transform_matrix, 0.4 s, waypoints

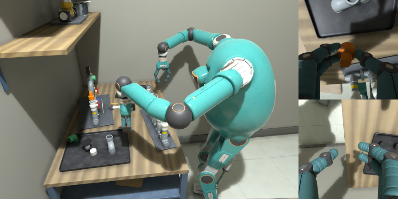R 405 -250 144, 1 0 -100, 95 31 1, 37, tips 0 -28 145, 12 26 146, -12 26 147. L 486 319 137, 0 -1 -100, 18 -98 1, 23, tips 0 19 144, 12 -21 146, -12 -20 146. Base. Camera 200 1087 745, 19 -85 -49, -98 -21 -3
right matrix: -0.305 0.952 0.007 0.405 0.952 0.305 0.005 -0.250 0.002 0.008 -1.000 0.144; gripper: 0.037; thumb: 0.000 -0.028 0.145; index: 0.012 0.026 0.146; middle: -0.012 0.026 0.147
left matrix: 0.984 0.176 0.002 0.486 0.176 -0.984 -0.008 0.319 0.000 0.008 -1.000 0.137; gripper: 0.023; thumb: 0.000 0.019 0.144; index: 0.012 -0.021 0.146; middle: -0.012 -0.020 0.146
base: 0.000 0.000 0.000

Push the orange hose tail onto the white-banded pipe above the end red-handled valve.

right matrix: -0.306 0.952 0.007 0.405 0.952 0.306 0.005 -0.250 0.002 0.008 -1.000 0.144; gripper: 0.038; index: 0.012 0.027 0.147; middle: -0.012 0.027 0.147
left matrix: 0.993 0.115 -0.005 0.368 0.115 -0.993 -0.011 0.274 -0.006 0.010 -1.000 0.232; gripper: 0.008; thumb: 0.000 -0.008 0.129; index: 0.012 0.003 0.136; middle: -0.012 0.004 0.136
